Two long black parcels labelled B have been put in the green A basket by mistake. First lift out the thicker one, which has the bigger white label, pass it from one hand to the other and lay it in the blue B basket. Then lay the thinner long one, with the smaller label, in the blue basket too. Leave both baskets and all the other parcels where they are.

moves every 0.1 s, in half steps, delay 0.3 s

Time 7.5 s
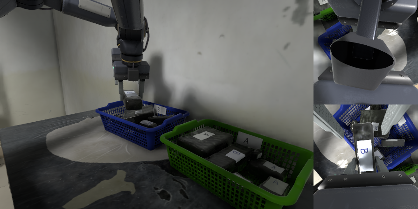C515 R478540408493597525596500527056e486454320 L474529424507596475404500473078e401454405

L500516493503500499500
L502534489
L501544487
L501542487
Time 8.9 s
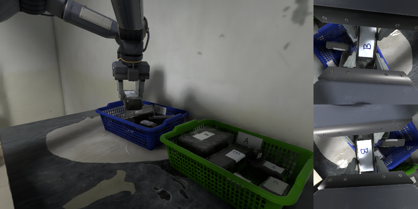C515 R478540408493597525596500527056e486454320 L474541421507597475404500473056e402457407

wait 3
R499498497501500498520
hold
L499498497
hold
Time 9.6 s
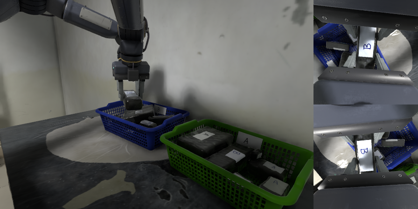C515 R478540408493597525596500527056e485454320 L474542421507597475404500473056e402457407

hold
hold
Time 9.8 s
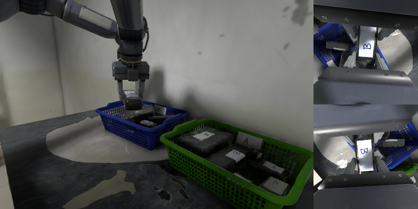C515 R478540408493597525596500527074e485454320 L474542421507597476404500473056e402457407

R500494496 L499496502
R505472489500510500500 L494496522498490499500
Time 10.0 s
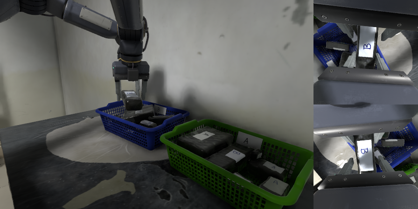C515 R478540408493597525596500527076e485454320 L474542421507597476404500473056e402457407

R511450481500520500500 L487496541497480498500
R533452469502528501500 L481498550495472497500
R557474457502534501500 L483498543496468495500
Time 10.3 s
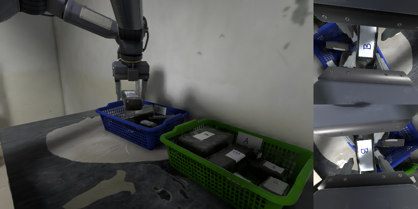C515 R478539407494597525596500527076e485452319 L474542422507597476404500472056e402458407

R580496450502538501500 L482502529496464495500
R588510448502538501500e526494462 L483502513494464494500
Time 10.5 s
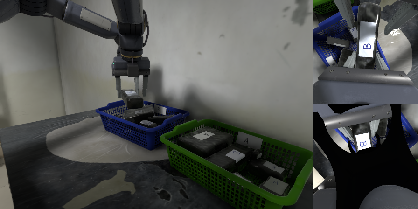C515 R481532404496596526599500515076e485448315 L472541428511596475408500461056e400459409

R592516446503538499500e529498464 L482502506495464492500
R595518443501538498488 L484504504497464493500
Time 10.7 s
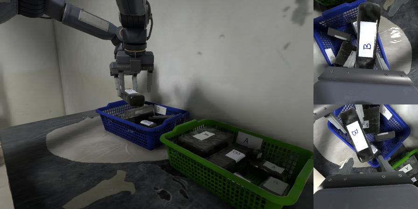C515 R487532400499596527600500504076e487445311 L471542432515596475412501452056e397458410

R592516446501538498500 L484502504497464493500
R595518443502538501500 L482504506497464493500
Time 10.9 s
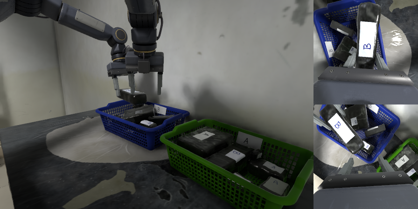C515 R500534394504596527599500487076e490445306 L469543433522595476422502438056e393457410

R592516446503538499500 L482502506495464492500
R593516444501538498500 L484502507497466493500
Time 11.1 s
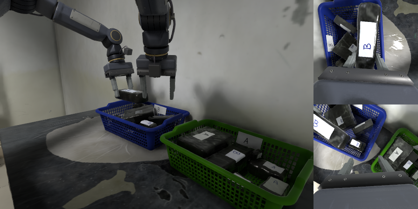C515 R507535390507596527597500477076e492444303 L467543433526594478428503430056e390454410

R594516445501538498500 L481504507497464493500
R592516446503538499500 L482504506498464492500
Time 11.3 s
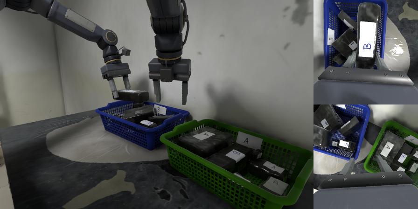C515 R517537384510596527593501463064e493444300 L466544434531593481438504421056e386452410

R593520444503538499500 L481502507500464493500
R593522444502538497500 L481504507500464493500
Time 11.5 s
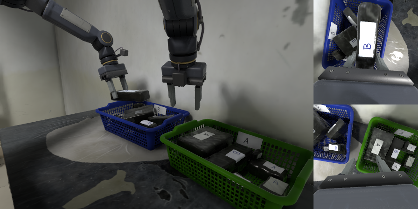C515 R530539377515596525585500447064e495445298 L464545436536592485452504412056e384451410

R581536451501532498500 L483506508500466493500
R567550459501528498500 L483514508500468493500
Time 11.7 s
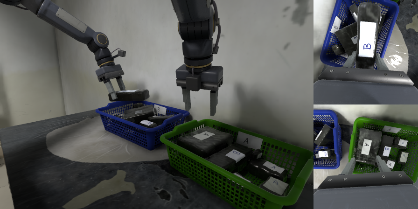C515 R537541373518595524579501438064e497447297 L462545436540591489462505408056e381448409

R544558470501518498500 L487536506501472494500
R520552486501508498500 L489558503500480496500
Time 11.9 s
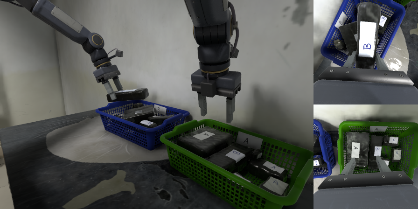C515 R547544367522595522570500428064e499449296 L460546437543590494475506403056e380447408

R506532494 L493562500499490497500
L496554500
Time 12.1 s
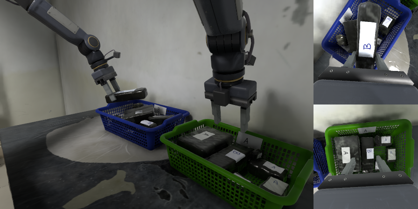C515 R554550363524595520563500422064e502453297 L459548438546589499486506401056e379447408

R498498499 L498540499
L498528499
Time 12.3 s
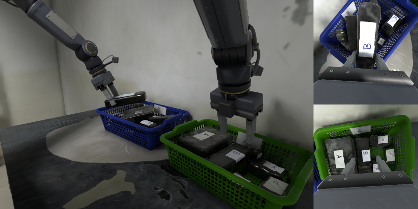C515 R555556362524595519561500421064e503456298 L458555439547588502493506400056e381450410

L499514497
hold
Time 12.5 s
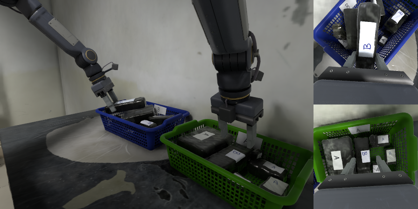C515 R556556362525595520561500421064e503456298 L458562439547588502493506400056e382453412

hold
R498512499500502500500 L499496497500500500511
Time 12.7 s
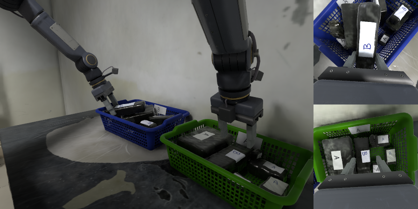C515 R556556362525595520561500421064e503456298 L458564439547588502493506400056e382455412

R498528499
R498542499498502499500
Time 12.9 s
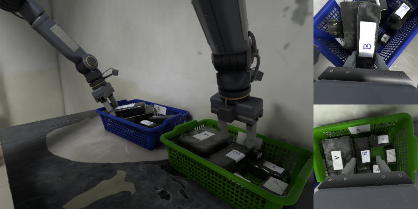C515 R555556362525595520561500421064e503456298 L458564439547588502493506400056e382455412

R499544497
R498536499e511530505 L498498499
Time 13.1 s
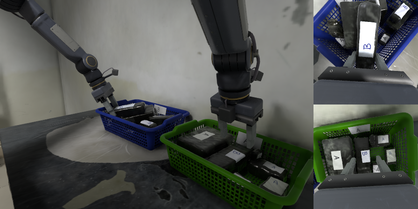C515 R555558362525595519561500421064e503457299 L458564439547588502493506400056e382455412

R501522498e510522499 L497494498
R501510494e507512497 L488476497
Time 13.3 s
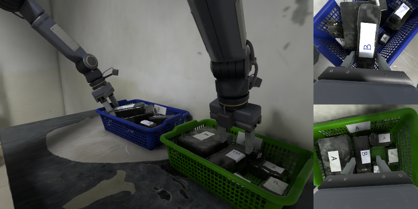C515 R555563362525595518560500420064e504460301 L458564439547588502493506400067e382454412

R505502489e505506496 L475456499
R508502484e506506494 L461436495500500504500
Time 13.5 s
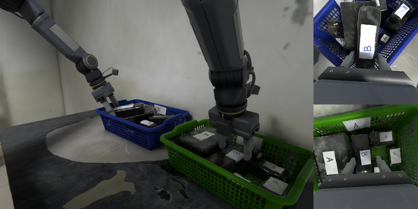C515 R555566362525595518560499420064e505462301 L458564439547588502493506400067e382454412

R507500485e505504496 L449424492497502512500
R503494490500500500500e501500498 L441420490496504521500
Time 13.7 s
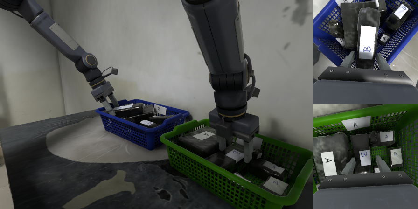C515 R556567362525595519560500420064e505462300 L456560439547588503493506400067e379451411

R499488497 L436420487496504526500
R493488507 L443430486496502526500
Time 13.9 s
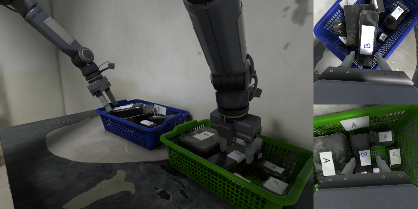C515 R557567361525595519560500420064e506462300 L450551438544590502493505400067e376445407

R487496513 L452442490496502521500
R491508511 L473468495497502512500
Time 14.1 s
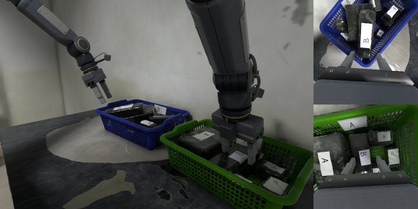C515 R557566360525595519560500420064e505462299 L445545437537593500491504400067e374438401

R496516502
R498518499
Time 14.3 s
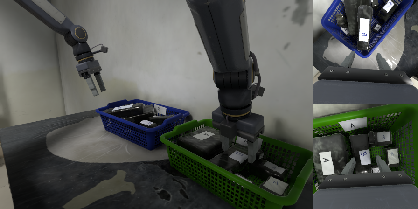C515 R556565361525595519560500420064e505461300 L439538436529596499490502401067e373434397

R499514497500500500485
R499508497
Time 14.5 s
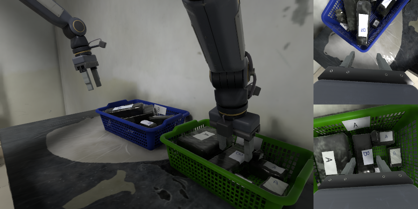C515 R555566362525595519560500420064e505462301 L437535435526597498489501401067e372433396

R499504497
hold
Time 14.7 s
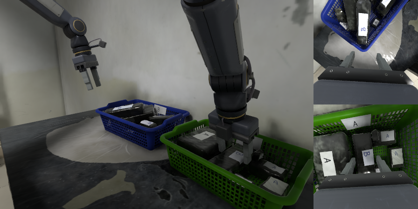C515 R555568363525595519560500420064e505463302 L437536436526597498489500401067e372433396

hold
hold
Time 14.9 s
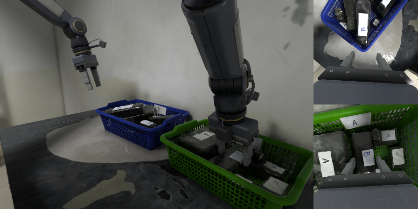C515 R555569363525595519560500420058e505464302 L437536435526597498489500401067e372433396

hold
R499474497
R499442497
R499414502
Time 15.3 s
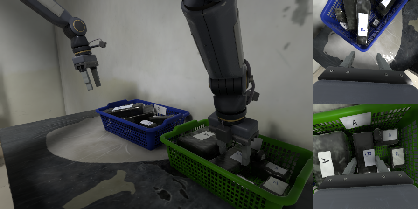C515 R555569363525595519560500420057e505464302 L437536435526597498489500401067e373433396

R495406504
R486406515500498500500
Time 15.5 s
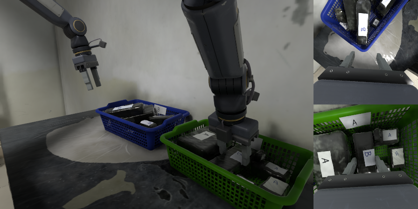C515 R556566362525595519560500420057e504460300 L437536436526597498489500401067e373433396

R473414528500494500500
R454440549500492500500
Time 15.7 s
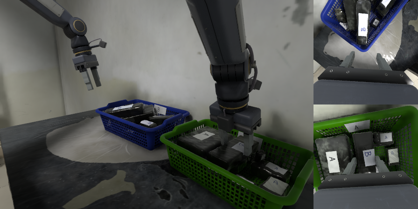C515 R555554363525595519560500420057e502455298 L437536435526597498489500401067e373433396

R438466567499490502500
R431488575499488502500
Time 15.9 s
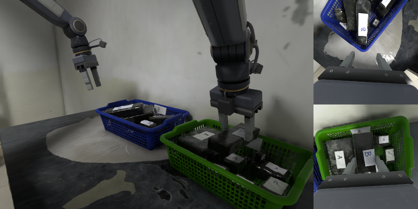C515 R554547364525595519561500421057e499451298 L437536435526597498489500401067e372433396

R432498578500488500500
R429500578500488500500
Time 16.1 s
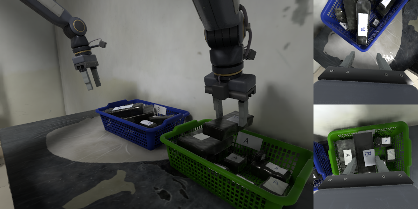C515 R548542371524595520564500423057e496449301 L437536435526597498489500401067e373433396

R430500577499486502500e481522550
R430500577499486502500e481526550
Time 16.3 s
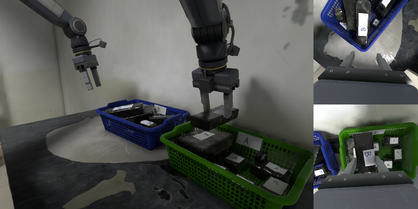C515 R539541381522595520568500427057e494450306 L437536436526597498489500401067e373433396

R429500578500488500500 L499498497
R429500578500488500500
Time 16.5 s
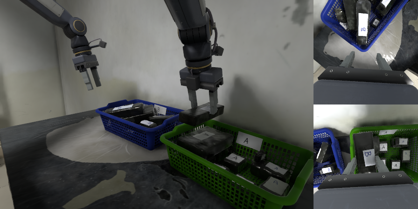C515 R533541387522595521571499429057e491452312 L437536436526597498489500401067e373433396

R429500578500486500500
R430502577499486502500
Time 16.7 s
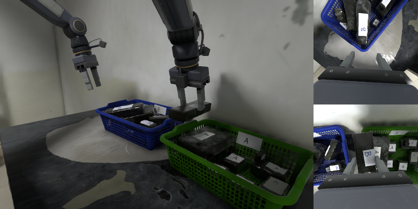C515 R526542395520596521574499433057e488454317 L437536435526597498489500401067e373433396

R432508573500488500500
R445524560500490500500
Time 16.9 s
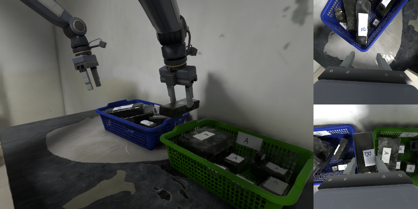C515 R519542404519596522577499436057e485457323 L437536436526597498489500401067e373433396

R457542544500492500500
R478548521
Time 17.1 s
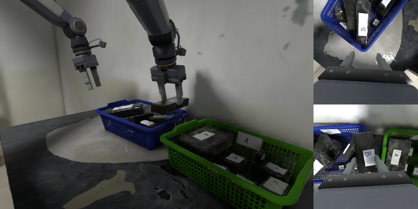C515 R511542412517596522580499440057e481462329 L437536436526597498489500401067e373433396

R493546507
R501538498
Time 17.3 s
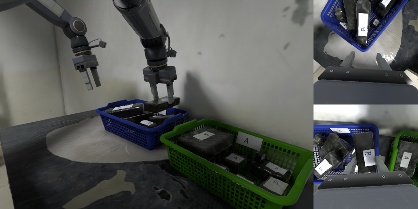C515 R505546419517596522582499443057e478467333 L437536436526597498489500401067e373433396

R500528496
R500514496
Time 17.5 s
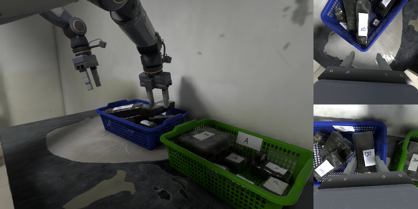C515 R503551421516596522583499444057e477471335 L437536436526597498489500401067e373433396

hold
hold
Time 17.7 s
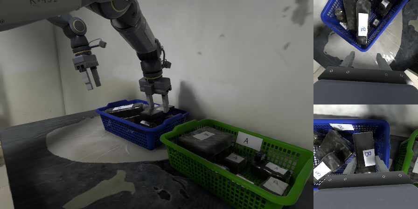C515 R504556421516596523583499444057e477472336 L437536436526597498489500401067e373433396

hold
R499498497500500500511
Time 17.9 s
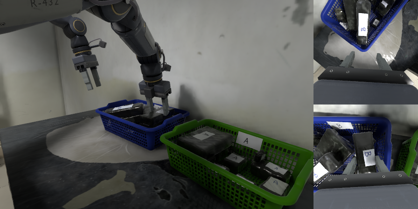C515 R504557421516596523583499444057e477473336 L437536436526597498489500401067e373433396

hold
hold
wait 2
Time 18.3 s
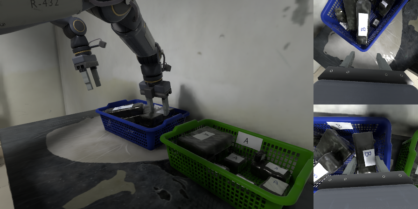C515 R504557421516596523583499444057e477473336 L437536436526597498489500401067e373433396

hold
R499496495
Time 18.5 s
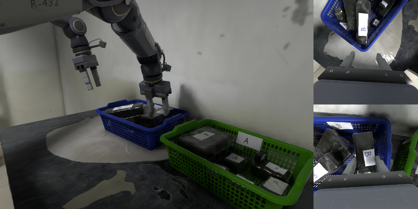C515 R504557421516596522583499444068e477473336 L437536436526597498489500401067e373433396

R496480491
R494462487
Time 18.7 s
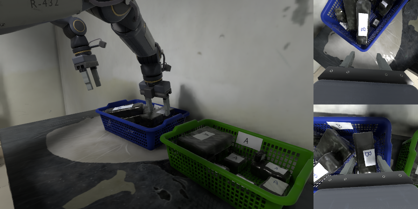C515 R504557421516596522583499444068e477473336 L437536436526597498489500401067e373433396

R493444481
R493434473
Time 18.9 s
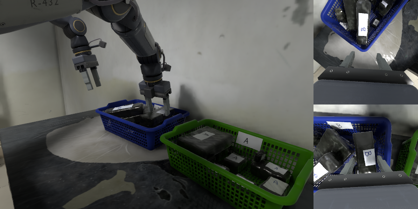C515 R503554420516596523583499444068e477471335 L437536436526597498489500401067e373433396

R497428458499500502500
R502432447
